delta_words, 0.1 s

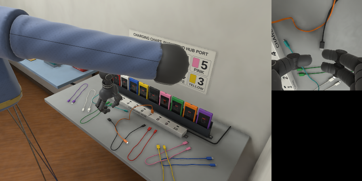R -144 720 922, -2 98 18, -80 10 -59, 18, tips 0 -21 158, 15 20 160, -15 20 160. Base. Camera 1661, 0 54 84, 100 -1 0

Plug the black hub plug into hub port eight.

R left 17 down 13 away 1 tipnear 3 ccw 7 open 1t500499501i500501500m500500500
